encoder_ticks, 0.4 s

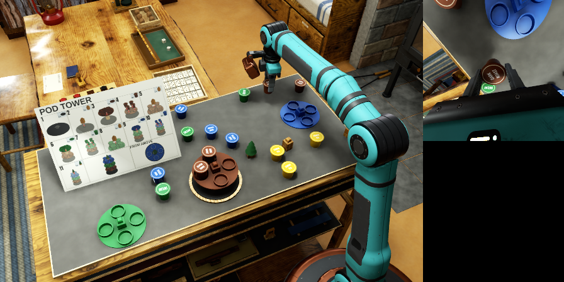R joints 11 12 83 0 84 -76, 773 -133 117, 0 0 -100, -91 42 0, 50. Camera -93 673 1097, 57 -35 -75, -55 -84 -2
2168,2188,2994,2049,3009,1188,50

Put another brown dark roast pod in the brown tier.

2067,2094,3089,2051,3010,1289,48
